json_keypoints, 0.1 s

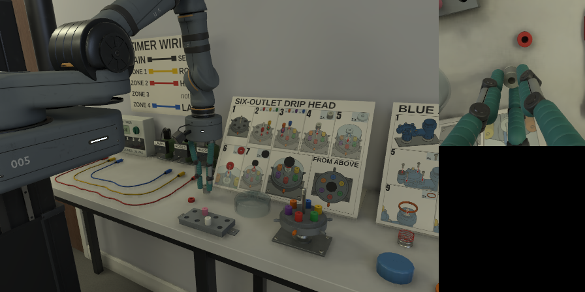R 155 432 42, 0 -1 -100, -86 -51 1, 20. Base. Camera 614 -211 388, -52 81 -28, 85 53 -4
{"arm": {"points": [155.1, 432.9, 162.2, 171.9, 441.9, 42.1, 137.2, 421.5, 42.4]}, "base": [0.0, 0.0, 0.000]}

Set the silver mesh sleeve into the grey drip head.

{"arm": {"points": [181.5, 426.4, 178.3, 197.0, 435.6, 58.1, 164.9, 414.8, 58.4]}}
